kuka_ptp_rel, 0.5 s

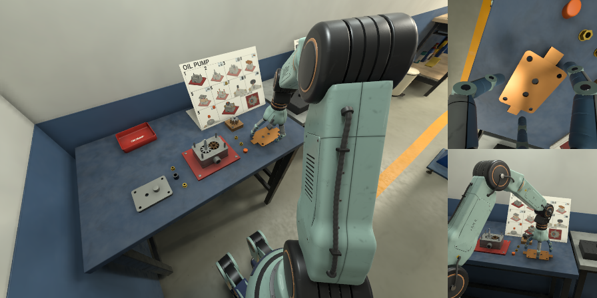R joints 38 20 98 9 54 -43, 383 -299 36, 1 0 -100, 100 0 1, 120, tips 0 -41 146, 70 41 146, -71 41 146. Torso joints 157. Camera 47 167 554, 55 -36 -76, -55 -84 0

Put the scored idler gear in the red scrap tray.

PTP_REL {A1 -3.24, A2 -3.97, A3 0.82, A4 -0.61, A5 2.96, A6 9.27}
GRIP(101.9)
SET_thumb({thumb_x 0.0, thumb_y -12.1, thumb_z -1.0})
SET_index({index_x -11.2, index_y -6.2, index_z -0.9})
SET_middle({middle_x 11.1, middle_y -7.4, middle_z -0.9})
